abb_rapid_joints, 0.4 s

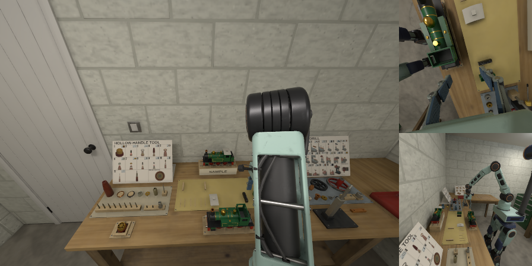R joints -2 29 -27 113 19 42 53, 451 -153 156, 1 0 -100, 100 0 1, 81. Torso joints 453. Base. Camera 11 132 761, 88 -3 -48, -3 -100 0
MoveAbsJ [-2.3,29.0,-27.3,112.8,19.4,42.1,53.4], vmax, fine, tool0;
g_MoveTo 80.8;
Set_torso [452.8];
Set_base [0.0,0.0,0.0];

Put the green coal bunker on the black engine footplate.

MoveAbsJ [6.8,43.2,-23.8,97.1,23.5,43.8,48.1], vmax, fine, tool0;
Set_base [0.1,0.2,0.0];
